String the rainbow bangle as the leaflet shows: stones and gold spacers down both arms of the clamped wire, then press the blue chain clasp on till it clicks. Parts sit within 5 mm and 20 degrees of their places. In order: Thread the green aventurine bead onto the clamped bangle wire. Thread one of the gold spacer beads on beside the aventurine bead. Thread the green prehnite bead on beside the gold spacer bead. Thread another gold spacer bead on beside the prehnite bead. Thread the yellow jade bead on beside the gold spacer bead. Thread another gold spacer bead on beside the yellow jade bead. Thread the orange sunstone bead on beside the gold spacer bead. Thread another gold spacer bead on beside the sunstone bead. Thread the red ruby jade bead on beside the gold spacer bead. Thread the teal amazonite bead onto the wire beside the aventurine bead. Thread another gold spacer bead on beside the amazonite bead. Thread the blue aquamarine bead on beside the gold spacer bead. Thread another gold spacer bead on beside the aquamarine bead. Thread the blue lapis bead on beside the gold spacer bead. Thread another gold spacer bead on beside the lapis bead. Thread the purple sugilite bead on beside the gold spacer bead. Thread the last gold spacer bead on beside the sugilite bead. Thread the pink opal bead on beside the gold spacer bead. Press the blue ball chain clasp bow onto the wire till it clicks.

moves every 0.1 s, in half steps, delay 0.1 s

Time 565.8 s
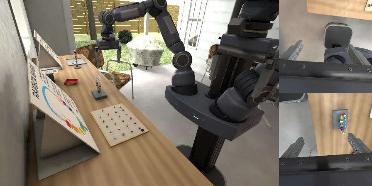C527 R460565462500600500415500448110e525489503 L566540346500600500447500585110e641480369

hold
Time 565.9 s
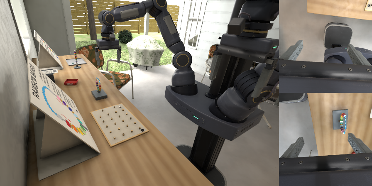C527 R460565462500600500415500448110e525489503 L566540346500600500447500585110e641480369

done
